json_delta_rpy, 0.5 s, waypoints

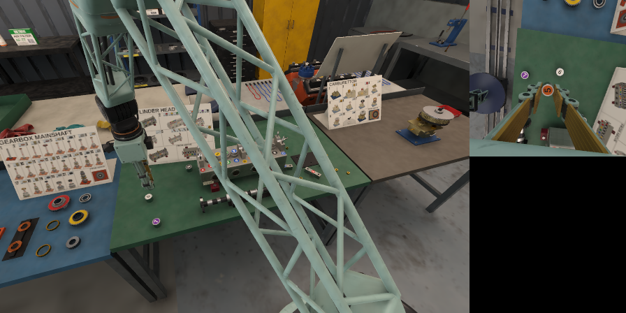R 678 371 978, 1 2 -100, 100 1 1, 30. Base. Head -16 43. Camera 60 187 1621, 70 -20 -68, -27 -96 0

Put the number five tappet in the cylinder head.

{"arm": {"position": {"x": 45.3, "y": -187.0, "z": 74.0}, "rotation": {"roll": -0.9, "pitch": 0.3, "yaw": -0.2}, "grip": 0.12}, "base": {"forward": 0.0, "left": 0.1, "turn_left": 0.0}}
